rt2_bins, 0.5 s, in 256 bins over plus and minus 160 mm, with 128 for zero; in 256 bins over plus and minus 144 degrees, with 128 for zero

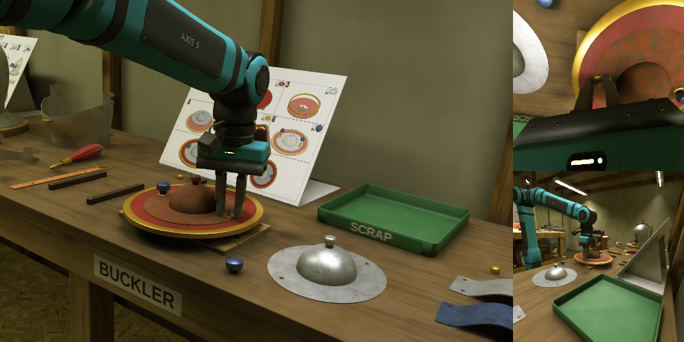R 511 217 48, 0 0 -100, -65 76 0, 20. Camera 58 -403 342, 61 74 -28, 79 -61 7

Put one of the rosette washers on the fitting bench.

0 103 139 166 128 128 126 254
